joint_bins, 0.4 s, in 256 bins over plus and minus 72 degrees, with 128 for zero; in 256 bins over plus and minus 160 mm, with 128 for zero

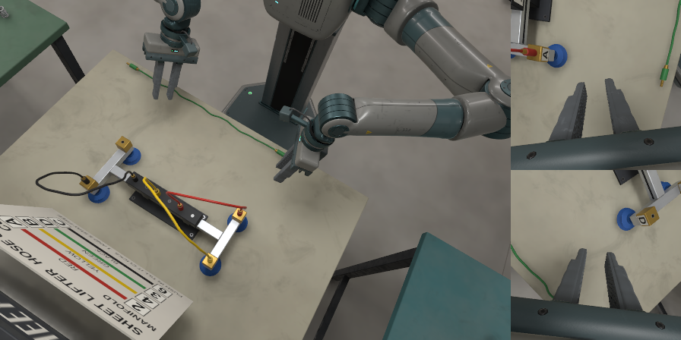R joints 114 38 -109 125 78 -77 38, 583 -170 156, 41 -5 -91, 70 -63 34, 28. L joints 113 49 -108 113 97 -69 -11, 605 223 158, 21 -18 -96, -94 -31 -15, 28. Torso joints 715. Base. Camera 962 257 949, -38 -11 -92, -51 85 11

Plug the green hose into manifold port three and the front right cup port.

129 134 119 126 140 114 83 56 129 98 121 128 131 110 140 57 128 128 128 128
